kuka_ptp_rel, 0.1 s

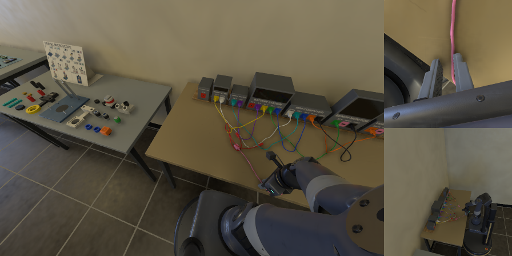R joints 30 0 134 12 46 -94, 242 -67 18, 8 12 -99, 83 -56 0, 19. Torso joints 414. Base. Camera 11 176 593, 58 19 -79, 31 -95 0

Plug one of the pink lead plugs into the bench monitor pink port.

PTP_REL {A1 -0.04, A2 -0.08, A3 -0.15, A4 -0.04, A5 0.22, A6 0.10}
GRIP(21.7)
